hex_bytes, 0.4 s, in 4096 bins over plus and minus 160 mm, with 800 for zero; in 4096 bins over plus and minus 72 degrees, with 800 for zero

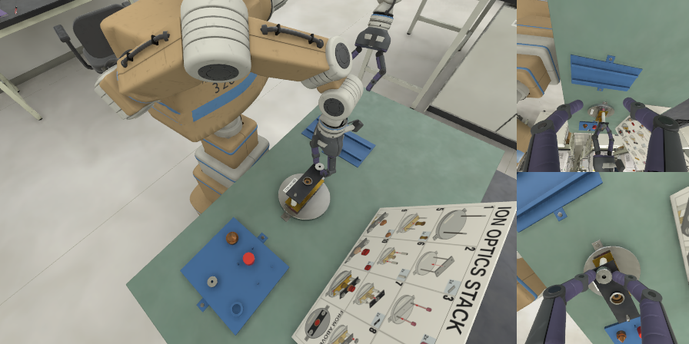R 142 549 359, 0 100 -1, 33 -1 -94, 23, tips 0 -18 147, 0 21 147. L 284 492 625, -23 86 -45, 89 0 -45, 60, tips 0 39 146, 0 -38 146. Base. Camera 663, -4 85 53, 100 5 0

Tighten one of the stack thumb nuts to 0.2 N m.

7FD802802805801D63F718008787C48007367AC800800800800800800859800800800800800800800800800
